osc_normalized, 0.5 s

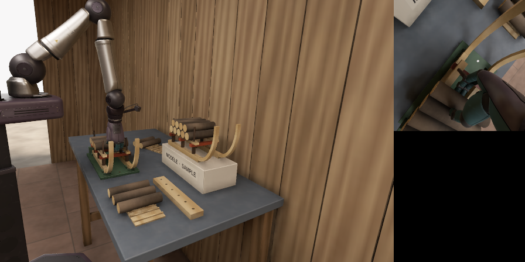R 347 -116 109, 21 70 -68, -21 -65 -73, 32, tips 15 23 124, 24 69 126, 6 69 126, -10 43 56, -22 41 51. Base. Camera -265 -1095 465, 76 60 -24, 63 -77 4

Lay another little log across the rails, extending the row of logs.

[-0.037, -0.139, 0.151, -0.027, 0.010, 0.001, -0.01, -0.001, -0.071, 0.004, 0.001, 0.070, 0.003, 0.001, 0.071, 0.004, 0.002, -0.013, 0.038, 0.001, -0.010, 0.031, 0.000, 0.000, 0.000]
